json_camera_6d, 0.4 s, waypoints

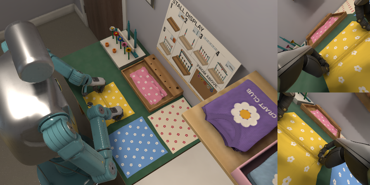R -126 139 1523, -2 51 86, 86 -43 27, 0, tips 17 42 123, 27 52 123, 3 47 125. L -224 -11 1608, -1 51 86, -86 43 -26, 0, tips 15 -36 123, 21 -47 124, 4 -45 124. Base. Camera 1399, 2 -51 -86
{"right": {"position": [-0.126, 0.139, 1.523], "rotation": [-0.508, -0.746, 0.431, 0.861, -0.431, 0.270], "gripper": 0.000, "thumb": [0.017, 0.042, 0.123], "index": [0.027, 0.052, 0.123], "middle": [0.003, 0.047, 0.125]}, "left": {"position": [-0.224, -0.011, 1.608], "rotation": [0.504, 0.744, -0.440, -0.864, 0.428, -0.265], "gripper": 0.000, "thumb": [0.015, -0.036, 0.123], "index": [0.021, -0.047, 0.124], "middle": [0.004, -0.045, 0.124]}, "base": [0.000, 0.000, 0.000]}

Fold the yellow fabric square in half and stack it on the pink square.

{"right": {"position": [-0.125, 0.142, 1.525], "rotation": [-0.508, -0.744, 0.435, 0.862, -0.429, 0.271], "gripper": 0.000, "thumb": [0.020, 0.072, 0.107], "index": [0.020, 0.037, 0.115], "middle": [0.005, 0.036, 0.119]}, "left": {"position": [-0.227, -0.009, 1.613], "rotation": [0.503, 0.748, -0.434, -0.864, 0.425, -0.269], "gripper": 0.000, "thumb": [0.020, -0.070, 0.107], "index": [0.018, -0.025, 0.111], "middle": [0.005, -0.034, 0.118]}, "base": [0.000, 0.000, 0.000]}
